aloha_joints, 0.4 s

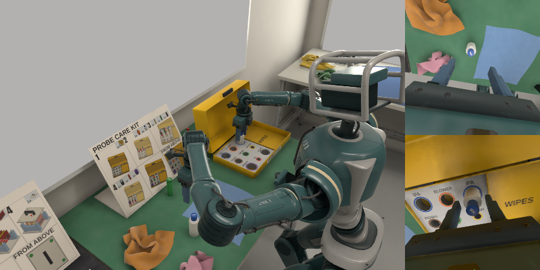R joints 76 43 -74 90 -101 95 -137, 512 -234 874, 1 -1 -100, 2 -100 1, 52. L joints 134 68 -122 118 -73 91 -135, 378 313 996, 1 1 -100, 0 -100 -1, 70. Torso joints 332. Base. Camera -109 932 1753, 49 -67 -56, -81 -59 0
[2.346, 1.193, -2.137, 2.058, -1.275, 1.591, -2.355, 0.64, 1.329, 0.759, -1.300, 1.570, -1.762, 1.666, -2.390, 0.47, 0.332, 0.000, 0.000, 0.000]

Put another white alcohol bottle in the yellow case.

[2.346, 1.193, -2.137, 2.058, -1.275, 1.591, -2.355, 0.64, 1.398, 0.764, -1.268, 1.580, -1.710, 1.749, -2.383, 0.47, 0.332, 0.000, 0.000, 0.000]
